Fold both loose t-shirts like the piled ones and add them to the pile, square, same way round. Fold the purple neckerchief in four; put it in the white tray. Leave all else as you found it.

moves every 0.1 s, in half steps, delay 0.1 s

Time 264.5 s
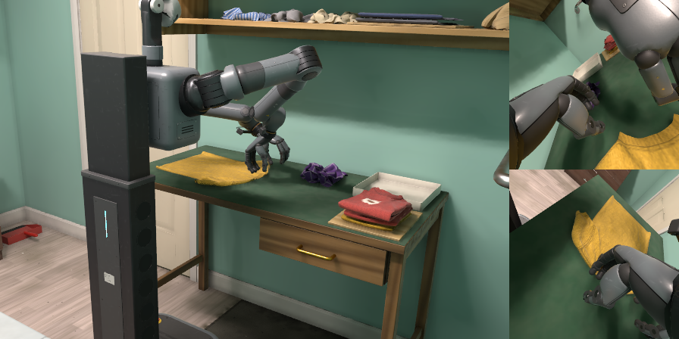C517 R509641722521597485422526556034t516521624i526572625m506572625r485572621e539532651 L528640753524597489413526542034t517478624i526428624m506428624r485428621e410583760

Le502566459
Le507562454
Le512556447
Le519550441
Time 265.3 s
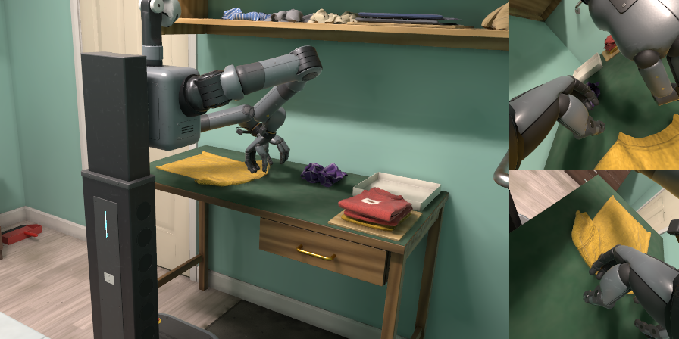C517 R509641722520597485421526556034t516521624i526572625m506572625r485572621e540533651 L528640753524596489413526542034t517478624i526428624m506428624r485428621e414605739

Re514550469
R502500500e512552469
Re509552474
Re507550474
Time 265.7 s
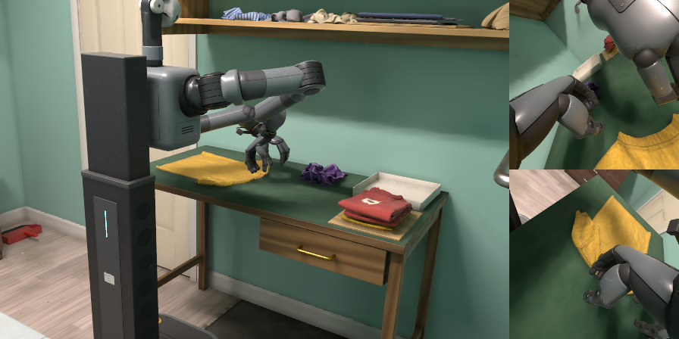C517 R509641722520597485421525556034t516521624i526572625m506572625r485572621e543544644 L528641752524597489413526542034t517478624i526428624m506428624r485428621e414606739

Re505552475
Re502552477 Le498500500
R500500500e500556478
R500498500502500498500e498554478
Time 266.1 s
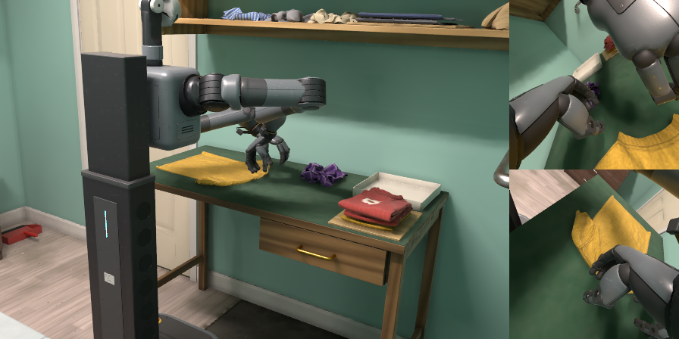C517 R509641722520597485421525556034t516521624i526572625m506572625r485572621e544555639 L528641752524597489413526542034t517478624i526428624m506428624r485428621e414606739

Re495556483
Re492560481
R500500500e489564484
Re485566487
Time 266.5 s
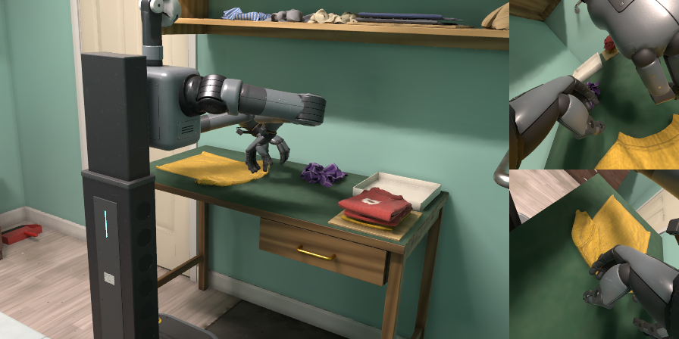C517 R509641722521597485422526557034t516521624i526572625m506572625r485572621e543567635 L528640752524596489413526542034t517478624i526428624m506428624r485428621e414606739

R498498500500502500500t500497500i500503500m500503500r500503500e484560489 L491496504500496502500t500502500i500498500m500498500r500498500
R494494499502510502500 L466488513501488504500e462516512
R485488499505516503500 L441482520501482506500i500498500
R482484500505518505500 L429480522501480506500
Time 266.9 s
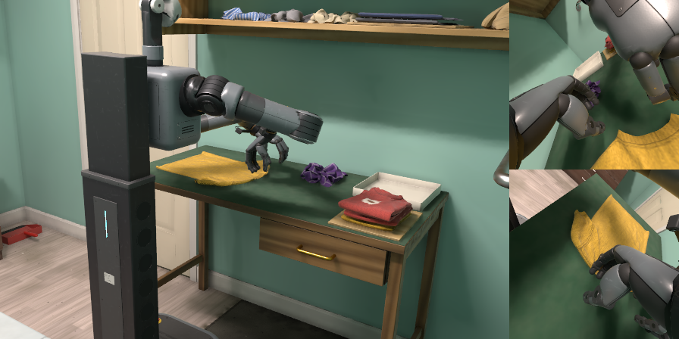C517 R509640722519597485423524559038t516520624i526574625m506574625r485575621e540578631 L525639754523597490411525539036t516480624i526427624m506427624r485426621e411607740

R482482502505518505500 L429478522499480506500
R485484499505518503500 L431478522500478508500
R485486499505518505500 L431478524502478508500
R486486501505518505500 L431478524501480506500
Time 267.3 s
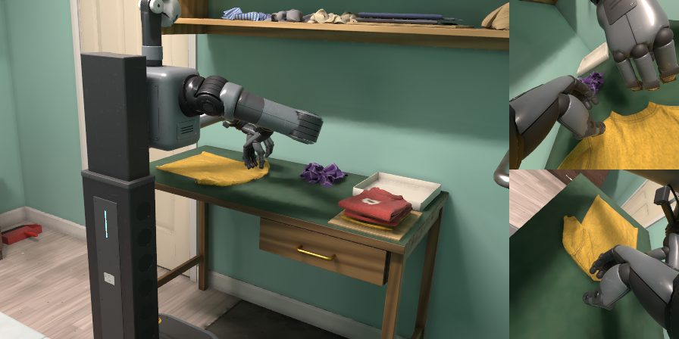C517 R505637722515598487431520570039t516519624i526575625m506575625r485575621e540577628 L510635759519598494405520524038t516480624i526426624m506426624r485426621e397613741

R484484501505518505500 L431480524501480506500
R484484499505518503500 L431480524500478508500
R485484499505518503500 L431478522500478508500
R485486499505520505500 L431478522502480508500
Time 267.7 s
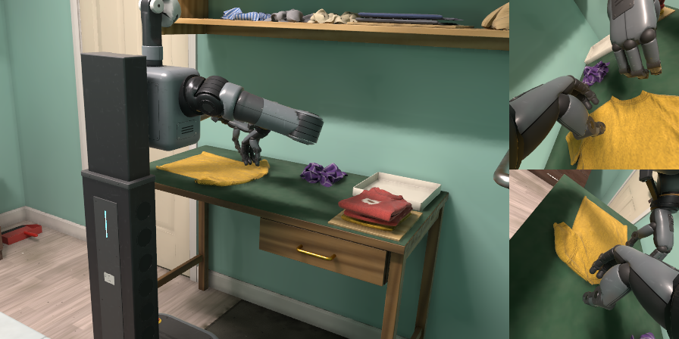C517 R502634723510599488441515579039t516519624i526575625m506575625r485575621e540577625 L495630764515599497402516509038t516480624i526426624m506426624r485426621e386616741

R484486499505518505500 L431480524502480508500
R484486499505518505500 L431482524502480508500
R485490499505518503500 L431484520501478506500e460506486
R483494497504518501500 L430488518499478504500
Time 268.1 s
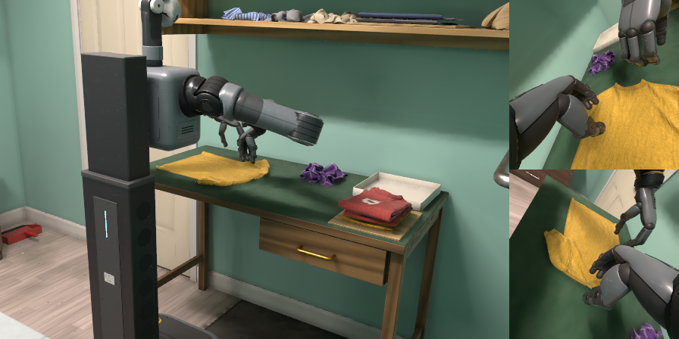C517 R499631723505599491452510587039t516519624i526575625m506575625r485575621e539577622 L480626769510599501401510494038t516480624i526426624m506426624r485426621e376617740

R483498495504518501500 L430494516499478504500
R481500496502518502500 L429498514499478504500
R483504497502518502500 L429500514498476502500
R481504498502518500500 L429500514498476502500
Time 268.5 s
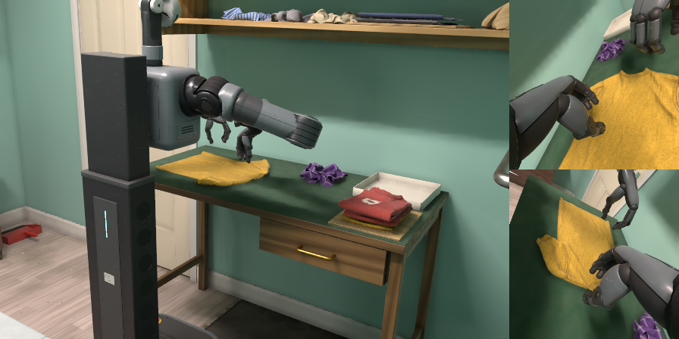C517 R495630722502600493465507593039t516519624i526575625m506575625r485575621e538580620 L465624773507600502403508477038t516480624i526426624m506426624r485426621e366618735

R479504496504518499500e487532495 L429500512498478502500
R479502496504516499500e465572491 L429500512499478504500
R481500496504516501500e436612488 L429500514499476504500
R481502498504518501500e403638493 L429500514498476502500
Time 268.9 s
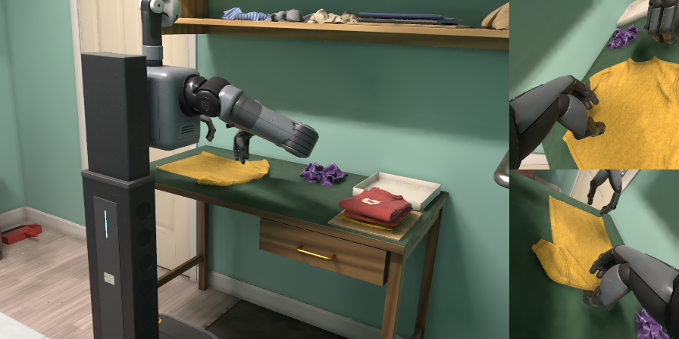C517 R491631721502600495477505597039t516519624i526575625m506575625r485575621e534588619 L449624776506600502408506460038t516480624i526426624m506426624r485426621e356619728

R485504495502520500500e377638498 L429500512498478502500
R486504493500520500500e374612503 L427500513498478502500
R484504493500518500500e389580506 L427500515498476502500
R483504495502518498500e407556506 L429500514499476504500
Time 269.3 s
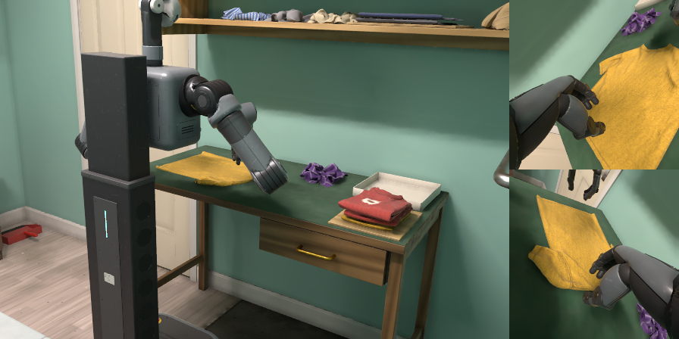C517 R487631720500600497491503600040t516519624i526575625m506575625r485575621e511615618 L434624778504600501417504445038t516480624i526426624m506426624r485426621e347619720

R483504495502518498500e423538503 L429500514499478504500
R483502497502518500500e441524500 L429500514498478502500
R481502496502518500500e451516498 L429502512498476502500
R481504496502518500500e456514496 L431500512499476504500
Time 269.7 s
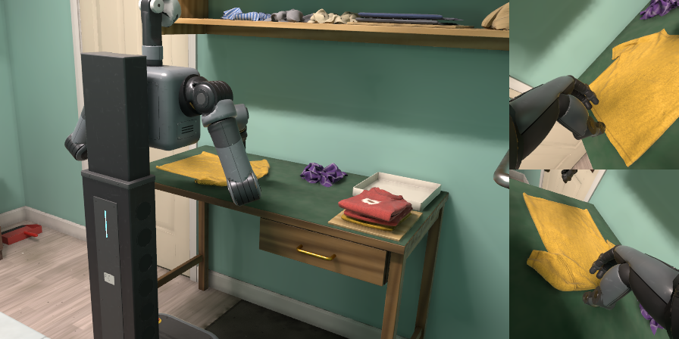C517 R484631720500600499505501600040t516519624i526575625m506575625r485575621e494624618 L418624782502600501427502431038t516480624i526426624m506426624r485426621e341619713

R483502497502514502500e463512497 L439500510498480502500
R491502498502508500500 L465500507500488502500
R498500500 L489500504500496502500
R500500500500500500500
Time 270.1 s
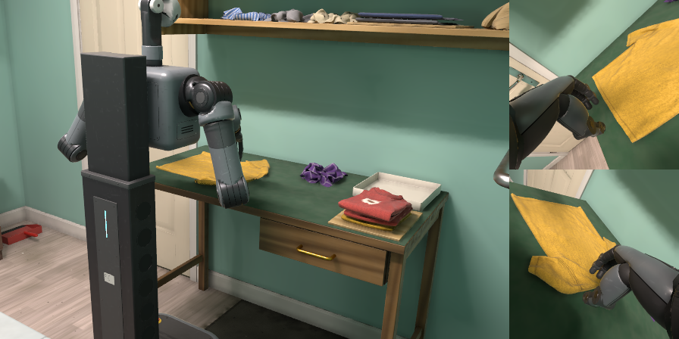C517 R480632719500600500515500599040t516519624i526575625m506575625r485575621e486627617 L406624784501600500438501422038t516480624i526426624m506426624r485426621e338618707

hold
hold
R484510503500506500500 L502516491
R471522508500512500500 L505534483500498500500
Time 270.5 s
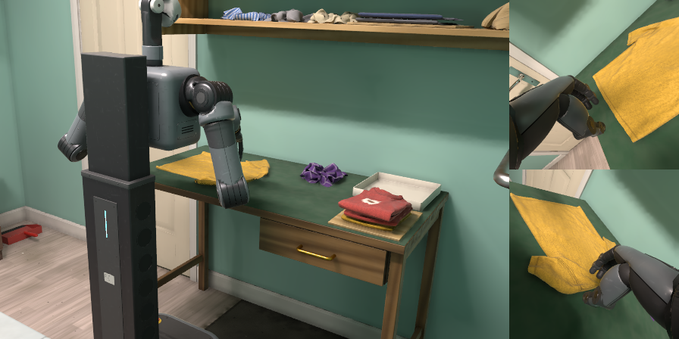C517 R480632719500600500515500599040t516519624i526575625m506575625r485575621e486627617 L406624784500600500438500422038t516480624i526426624m506426624r485426621e338618707

R465526509500514500500 L504540481
R465524507500514500500 L506540480500498500500
R465526509500514500500 L506540480500496500500
R465526509500514500500 L504540481
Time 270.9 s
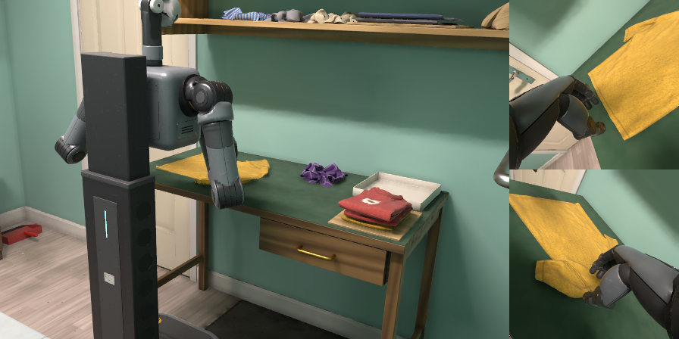C517 R474637721500600500525500597040t516519624i526575625m506575625r485575621e482628618 L407632780500600500439500421038t516480624i526426624m506426624r485426621e337619701

R467526509500514500500 L504538481500498500500
R467526509500514500500 L506540480500498500500
R465526507500514500500 L506540480500496500500
R467526507500512500500 L505538483e507504466
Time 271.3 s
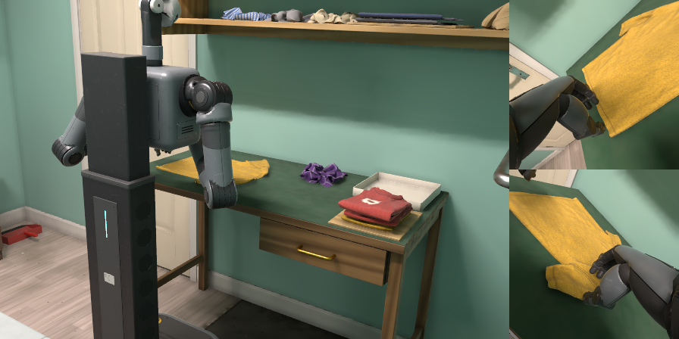C517 R466642723500600500535500594040t516519624i526575625m506575625r485575621e476629619 L409641776499600500441500420038t516480624i526426624m506426624r485426621e337619694

R480528504500508500500 L502536489
R494526501 L502530498
R500518500 L500516500
L500506500
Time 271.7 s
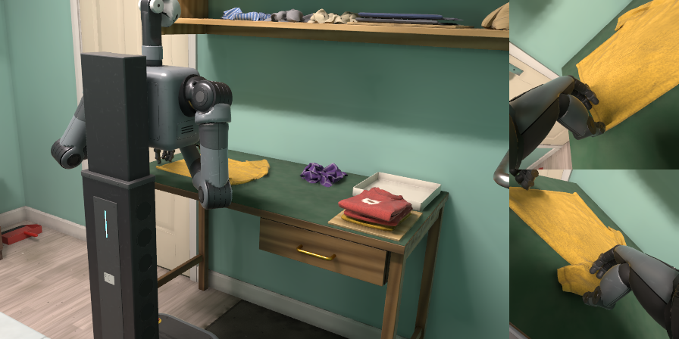C517 R462648723500600500540500591040t516519624i526575625m506575625r485575621e473629619 L409648774500600500442500419038t516480624i526426624m506426624r485426621e338619689

hold
hold
R502506502 L500506500
R503514504 L500514502
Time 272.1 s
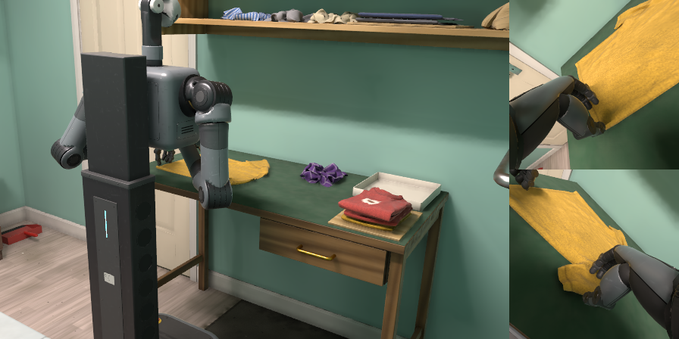C517 R462649723500600500540500591040t516519624i526575625m506575625r485575621e473629618 L409649774500600500442500419038t516480624i526426624m506426624r485426621e338619688

R503518505 L500518502
R503518505 L502518502
R503518505 L502520502
R503518504 L500516502
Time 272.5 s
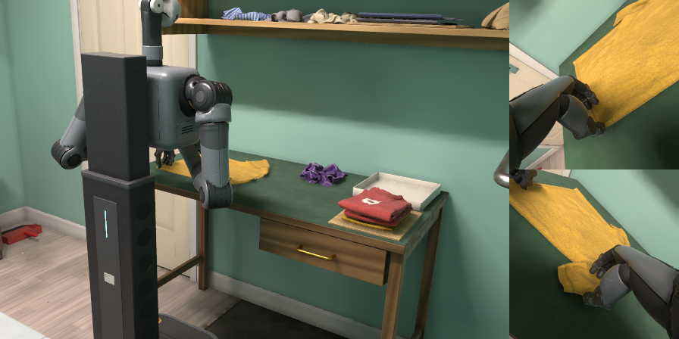C517 R463653725500600500540500591040t516519624i526575625m506575625r485575621e473629618 L410653774500600500442500419038t516480624i526426624m506426624r485426621e339619688

R500510502 L500510500
hold
Ri500501500
Rt501500500i500502500 Li500500501
Rt501502500i500499500m500499500r500498500 Lt501498500i500501501m500501501r500502500
Rt501506499i500498500r501494500 Lt501495499i500501500m500501500r500506500
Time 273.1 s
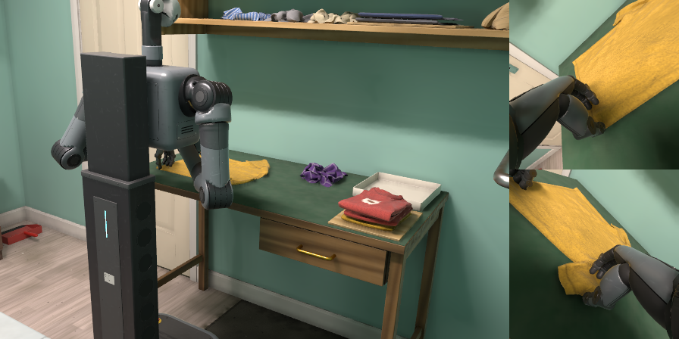C517 R463654725500600501540499591039t516519624i526574624m506574624r485575621e474629618 L410653774500600501442501419037t516480624i526427625m506427624r485426621e339619687

Rt501511499i500495500m500498500 Lt501487498i500505499m500503500
Rt501515497i499492499m500497499 L498510500498500500500t501482496i499508498m500505499r500504500
Rt501511498m500497500r500497500 Lt501488497m500504499r500502500
Rt501508498i499492499m500496500r500497500 Lt501491498i499508499m500505499r500503500
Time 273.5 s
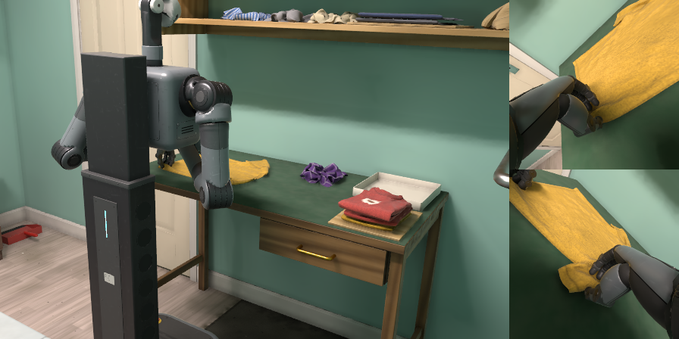C517 R463654725500600501540499591024t517531622i526571624m506572624r485569621e474629618 L410654775501600501442501419019t518466621i526431624m506430624r486432621e339619687

Rt500502500i500495499r500497500 Lt500498500i500505500m500503500
Rt500503500i500495500m500496500r500497500 Lt500495499i499507499m500504500r500503500
Rt500501501r500497500 Lt500497500r500503500
Rt500506499i500494499m500495500r500497500 Lt500496499i499507498m500504499r500503500
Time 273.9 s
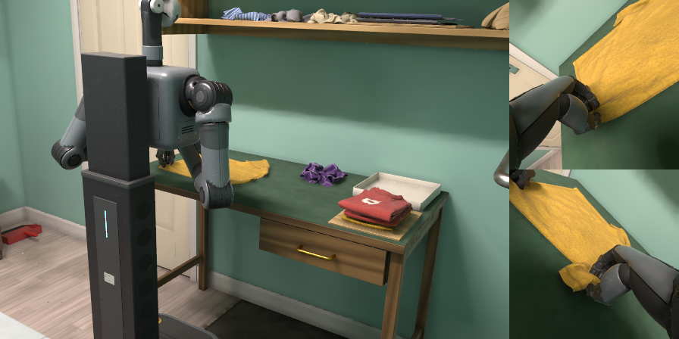C517 R463654725500600501540499591015t518536621i525566624m506569624r486566621e474629618 L410654775501600501442501419010t518460620i525435624m506434623r486435621e339619687

Rr500497500 Lt500499500i500505499m500503500r500503500
Rt500506498i499493498m500496499r500497500 Lt500496499i500505499m500503500
Rt500502500i500496500r500497500 Lr500502500
Rt501507498i500494499m500495499 Lt501490496i499508498m500505499r500502500
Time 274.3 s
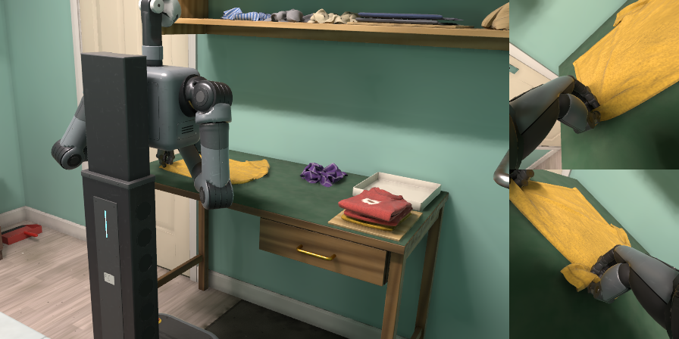C517 R463654725500600501540499591005t518541620i525561623m506565623r486562621e474629618 L410654774501600501442501419003t518457619i525439623m506437623r486438621e339619687

Ri499494499r500498500 Lt501491497
Rt502514494i499489496m500494499r500498500 L498506498t502486494i499511497m500506499r500502500
Rt501512495r500497500 Li499512496m500505499r500502500
Rt502516492i499487495m500494498 Lt502485493i499513496m500506499r500502500
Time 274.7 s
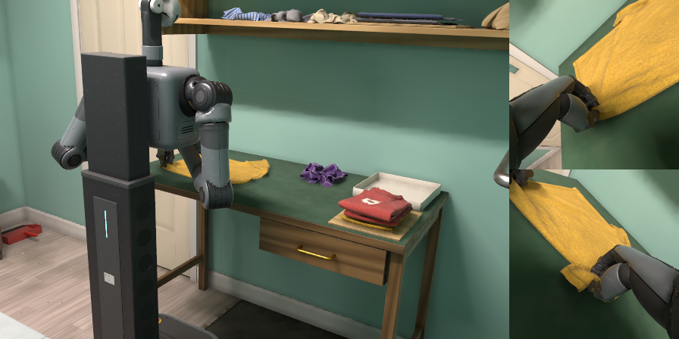C517 R463654725500600501540499591001t518543620i525560623m506561623r486559621e474629618 L410654774501600501442501419000t518455619i525440623m506441623r486441621e339619687

Rt502517492i499486495m500494498 Lt502484492i499514495r500502500
Rt502518492m500494498r500499500 Lt502483492i499515495m500506498r500502500
Ri499485495m500494498r500499500 Lr500502500
Rt503519492m500493498r500498500 Li499515495
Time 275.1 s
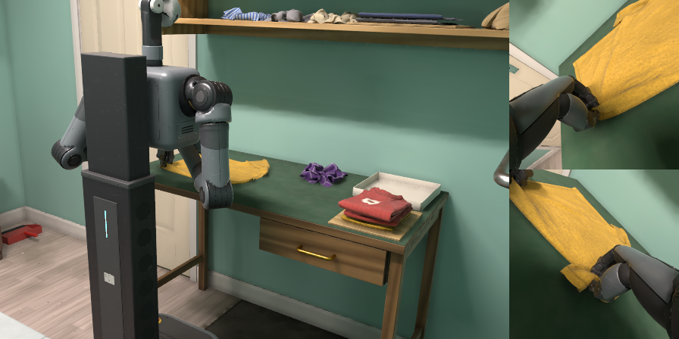C517 R463654725500600501540499591000t517544620i525560624m506560623r487557621e474629618 L410654774501600501442501419000t517455619i525440624m506442623r487443621e339619687

Rt503519491i499484494 Lt503482491m500507497r500502500
Rr500498500 Li499516494
Rt503520490i499483494m500492497
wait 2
Ri499483493m500492497r500499500
Rt503521490
hold
Ri499482493
hold
R500500500r500499500 L498504498
R503486504m500492497 L498496500
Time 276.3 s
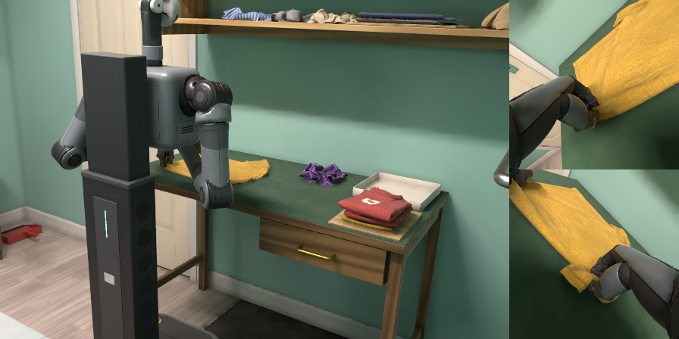C517 R463654725500600501540499591000t517543621i525559624m506559624r487554621e474629618 L410654774501600501442501419000t517455620i525441624m506442623r487445621e339619687

R505472507500502500500 L500490502
R508464511500504500500m500492497 L503484504t503481491
R511466512500504500500t503522489e510502529 L503482505
R511468514m500492496e529502533 L504482507
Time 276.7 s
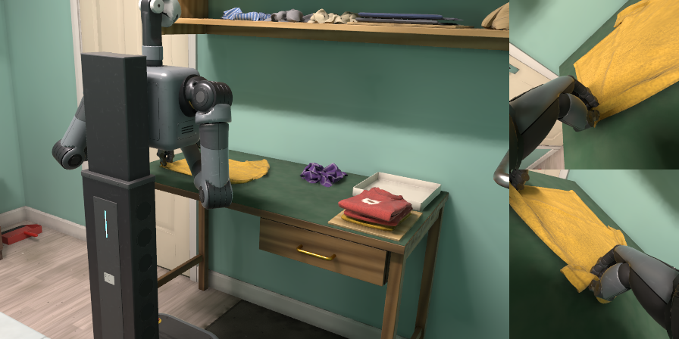C517 R464649727500600500542500591000t517543621i525559624m506558624r487553621e473629621 L410652775500600500442500419000t517455620i525441624m506442623r487445621e339620689

R512470518500502500500e529500535 L505484507i499516494r500501500
R514472518500504500500e515502534 L505484507i499517494
R514474520e515500534 L504486509m500508497
R514478520500502500500e527498535 L504488509
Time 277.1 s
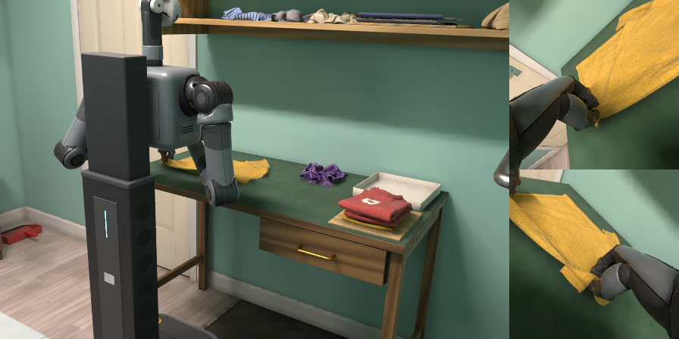C517 R467643730500600500544500590000t517543621i525559624m506558624r487553621e478630628 L412648776500600500442500419000t517455620i525441624m506442623r487446621e340620692

R516482521500504500500e531496535 L506490511t503480490r500501500
R519486523e518496531 L508492511i499517493m500508497
R517488523500502500500 L508492511
R515492524500502500500e511496524 L506494509
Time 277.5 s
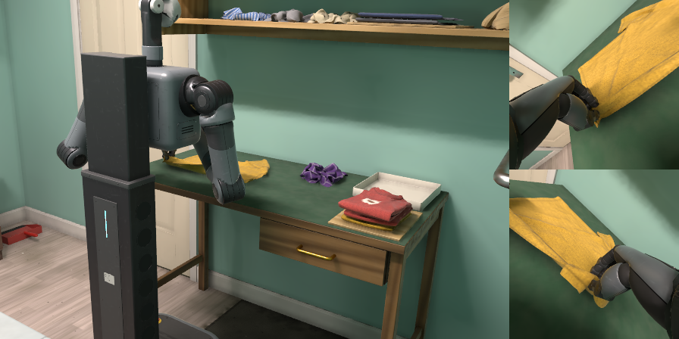C517 R470639735500600500546500589000t517543621i525559624m506558624r487553621e483629635 L413646779500600500442500419000t517455620i525441624m506443624r487447621e341621695

R517496523500504500500e519494525 L504498509t504479490
R519500523e527492521 L506500511
R519504523500502500500e524492518 L508502511
R516510521500502500500e515496515 L508502509r500501500
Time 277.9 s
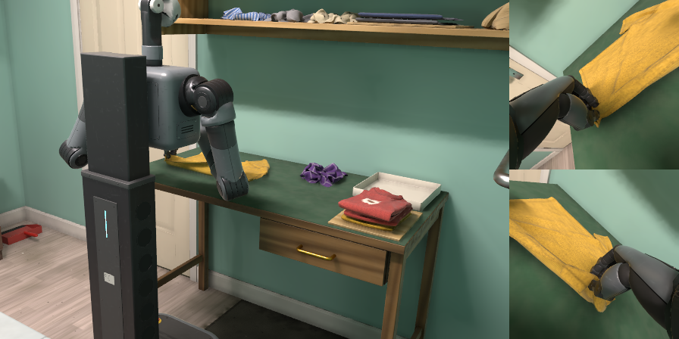C517 R474638740500600500548500588000t517543621i525559624m506558624r487553621e486628640 L414645781500600500442500419000t517455621i525441625m506443624r487447621e342622698

R515512522502504500500e508498511 L506504509m500509496
R514516520502504500500 L504506507
R514518518 L504510507
R513522516500502500500 L505512507
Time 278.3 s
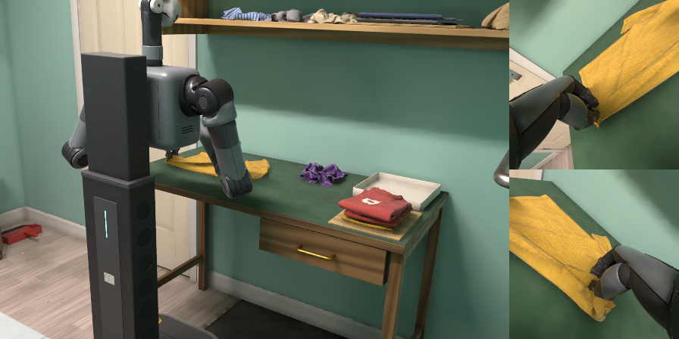C517 R477640744500600500550500587000t517543621i525559624m506558624r487553621e489627643 L416646783500600500442500419000t517455621i525441625m506443624r487448621e344622700

R513524516500504500500 L505512507
R511528514 L503512505
R509530513500502500500 L503514505
R506530509500504500500 L503514504
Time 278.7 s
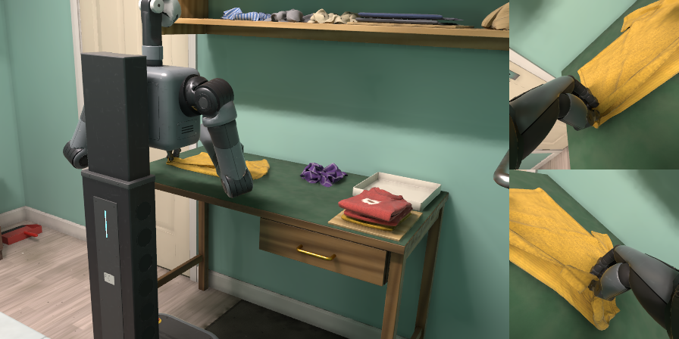C517 R480646748500600500551500586000t517543621i525559624m506558624r487553621e489627644 L417649784500600500442500419000t517455621i525441625m506443624r487448621e345623701

R503524505 L502512502
hold
hold
R500500500
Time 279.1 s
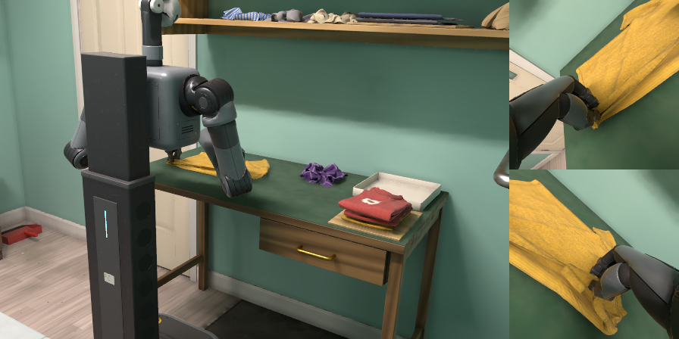C517 R481650749500600500553500585000t517543621i525559624m506558624r487553621e489627644 L417651785500600500442500419000t517455621i525441625m506443624r487448621e345623701

hold
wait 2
R500500502t503520491i499483494m500492497 L500500502t503481491m500508497
R503500505t502510496i499490496m500496498r500503500 L501500504t502491496i499510496m500504498r500497500
R504500507t500496501i500498499m500501500r499506500 L503502505t500506501i500502499m500499499r499493500
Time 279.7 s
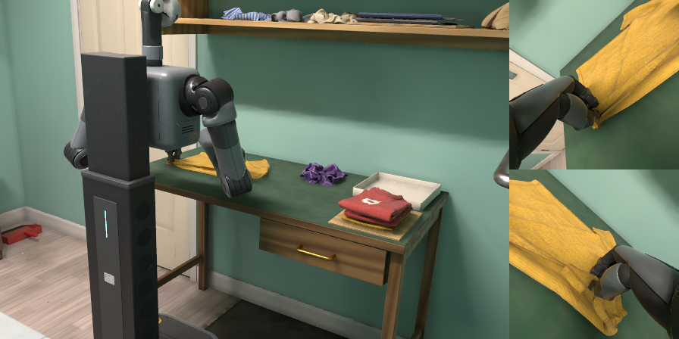C517 R481650749500600500553500585000t517543621i525559625m506558624r487553621e489627644 L417651785500600500442500419000t517455621i525441625m506443624r487448621e345623701

R504500507t500490502i500502500m500503500r499507500 L503502505t500511503i500499500m500497500r499493500
R504500507t500486502i501505500m500506500r499508500 L503500504t500516503i501494500m500493500r499492500
R503500505t500489502i500504501m500504501r500504500 L501500504i500496501m500496501r500496500
R503500505t500492501i501506501m500506501r499506500 L501500504t500510500i501494500m500494500r499493500
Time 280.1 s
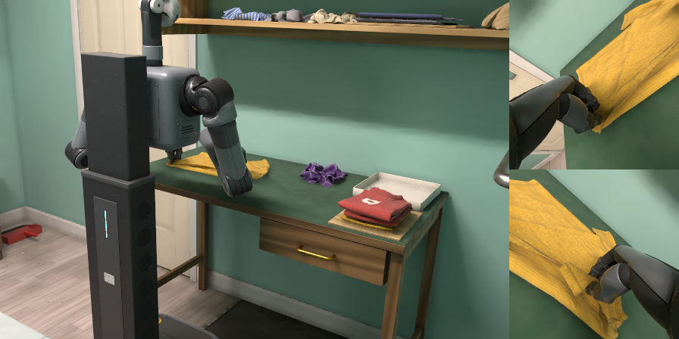C517 R482651751500600500553500585013t517532623i525562624m506562624r486562621e489627645 L418651786500600500442500419013t517467623i525438624m506438624r486439621e346623702

R505500507t500498500i500503500m500502500r500503500 L503500505t500502500i500498500m500498500r500497500
R505500507t500496500i501505500m500505500r499506500 L503500505t500504500i501494500m500494500r499494500
R503500505t500499500i500501500m500501500r500501500 L503500504t500501500i500497500m500497500r500497500
R503500505t500494500i501506500m500506500r499506500 L503500504t500506500i501494500m500494500r499494500
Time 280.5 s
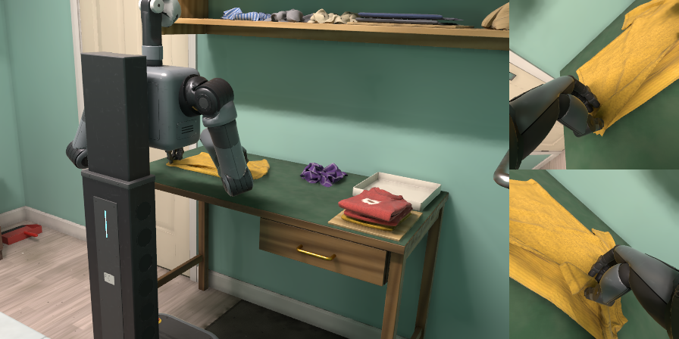C517 R483651752500600500553500585024t517526624i525567625m506567625r486568621e489627646 L418651787500600500442500419024t517474624i525433625m506433624r486433621e346623703

R504500507t500498500i500502500m500502500r500501500 L503500504t500502500i500498500m500498500r500498500
R504500507t500494500i501507500m500507500r499506500 L503502504t500506500i501494500m500494500r499494500
R504500507t500499500i500501500m500501500r500501500 L503502504t500502500i500498500m500498500r500498500
R503500505t500494500i501506500m500506500r499506500 L503500504t500507500i501494500m500493500r499493500
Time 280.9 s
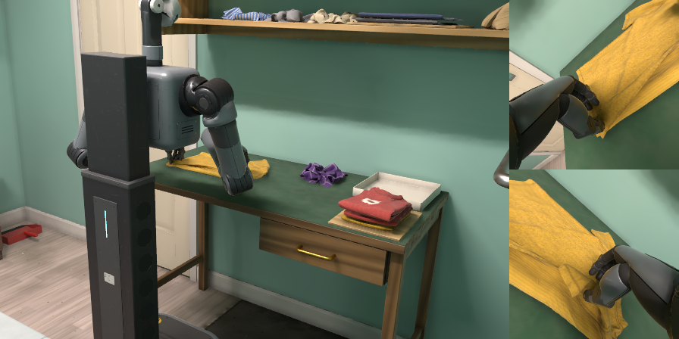C517 R484651754500600500553500585034t517522624i526572625m506572625r485572621e489626648 L419652788500600500442500419034t517478623i526428625m506428624r485428621e347623704

R504500507t500494500m500505500r500505500 L503500505m500495500
R507500513t500495500e515494511 L507500513
R510500520i500502500e522488520 L513500522r500499500
R513500526e525486522 L515500525i500499500
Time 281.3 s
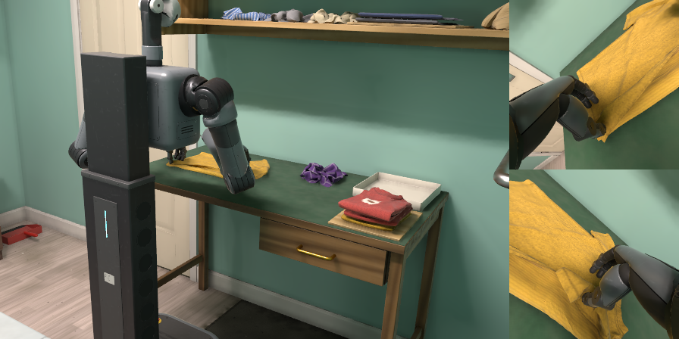C517 R485651756500600500553500585044t517516624i526577625m506577625r485577621e491626649 L420651790500600500442500419045t517484623i526423625m506422624r485422621e348624705

R511500526e521488522 L517500525
R511500524e515490522 L517500523
R513500524 L515500524
R513500524 L515500524
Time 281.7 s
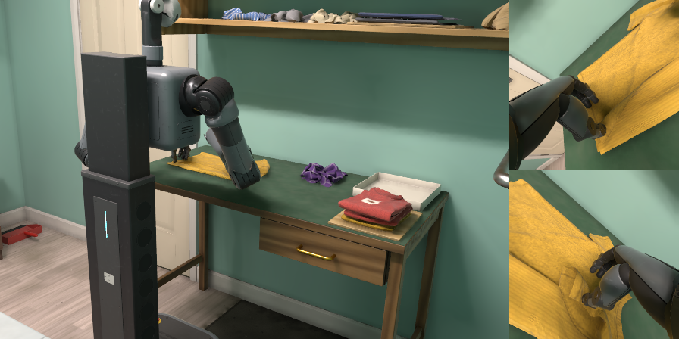C517 R488651762500600500553500585045t517516624i526577625m506578625r485577621e495623654 L424652795500600500442500419045t517484623i526423625m506422624r485422621e351624711

R511500526 L517500523
R511500526 L517500523
R513500524 L515500524
R513500524e510488518 L515500524
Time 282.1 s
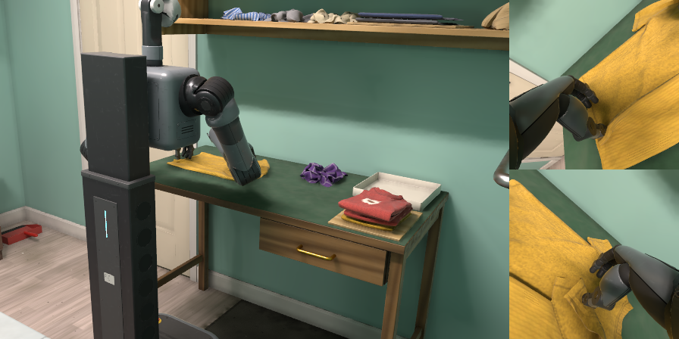C517 R490651767500600500553500585045t517516624i526577625m506578625r485577621e495621659 L427652800500600500442500419045t517484623i526423625m506422624r485422621e355624716

R513498526e518484521 L515498524
R515500525e525480522 L514496520
R515500525e518482521 L509492515
R515498525e510486520 L506490511
